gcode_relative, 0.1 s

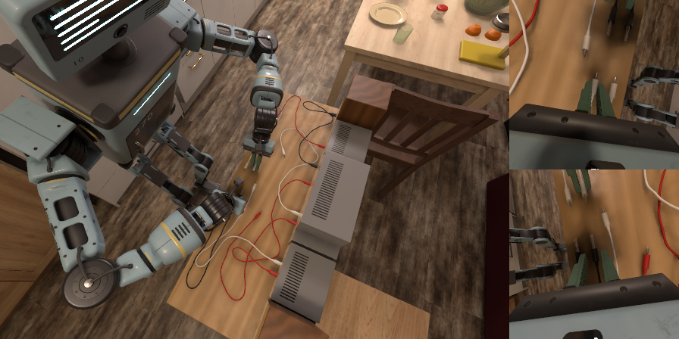R 446 -88 37, -1 49 -87, 100 3 0, 25. L 446 67 17, 3 -50 -87, -100 -6 -1, 10. Base. Camera 641 -306 844, -21 39 -90, 90 43 -2

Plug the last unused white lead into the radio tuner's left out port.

T1 G91 G1 X0.4 Y-0.2 Z-0.2
T2 G91 G1 X9.9 Y0.5 Z12.0 A-0.1 B0.0 C2.9 S0.0
